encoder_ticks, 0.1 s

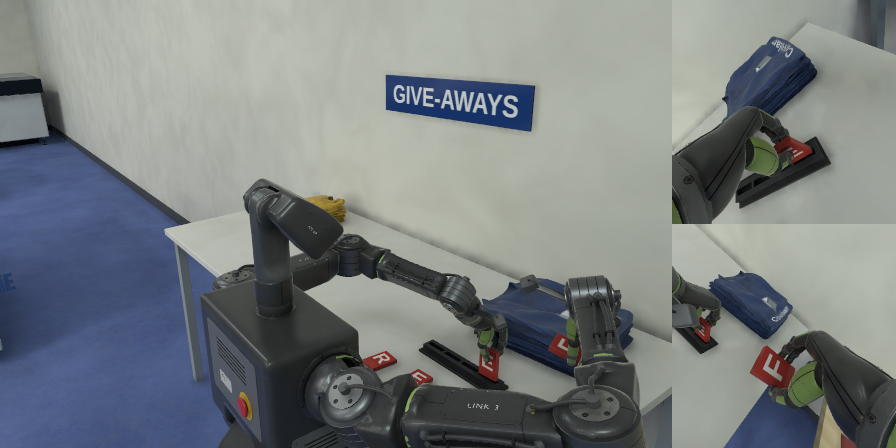R joints 120 63 -108 105 92 -53 28, 530 -251 230, 8 14 -99, 94 30 12, 45, tips 15 19 124, 24 78 125, 6 78 125, -10 43 56, -22 41 51. L joints 90 13 -95 88 52 -79 83, 562 -18 82, 3 1 -100, -100 -4 -3, 6, tips 15 -37 123, 23 -58 124, 5 -59 124, -10 -43 56, -22 -41 51. Torso joints 343. Base. Camera -341 -766 828, 51 79 -34, 83 -55 -3
3418,2766,815,3237,3094,1447,2363,45,15,19,124,24,78,125,6,78,125,-10,43,56,-22,41,51,3074,2192,967,3045,2637,1154,2989,6,15,-37,123,23,-58,124,5,-59,124,-10,-43,56,-22,-41,51,343,0,0,2048

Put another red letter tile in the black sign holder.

3417,2766,815,3237,3094,1448,2362,30,17,40,119,23,68,124,6,67,123,-11,42,57,-22,41,50,3069,2192,969,3045,2631,1154,2990,0,17,-59,114,21,-44,118,5,-49,120,-10,-43,56,-21,-41,52,344,0,0,2048
